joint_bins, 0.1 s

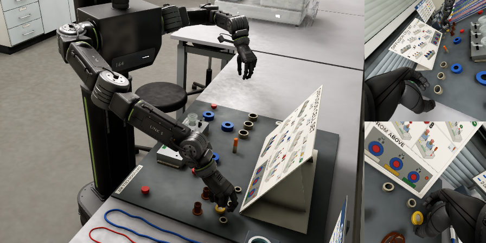R joints 82 12 -110 39 93 -34 15, 720 -103 837, 0 0 -100, 95 31 0, 43, tips 13 12 104, 20 67 105, 5 68 105, -8 34 55, -18 33 50. L joints 116 111 -112 136 78 -62 12, 362 370 980, 0 0 -100, -97 26 0, 28, tips 12 -19 104, 20 -59 105, 5 -60 105, -9 -34 55, -18 -32 50. Torso joints 704. Base. Camera 1211 -694 1602, -63 55 -54, 65 76 3

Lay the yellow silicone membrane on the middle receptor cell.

127 127 129 126 128 128 127 121 128 128 128 128 128 128 128 128 128 128 128 128 128 128 128 128 128 128 128 128 128 128 89 128 128 128 128 128 128 128 128 128 128 128 128 128 128 128 128 128 128 128
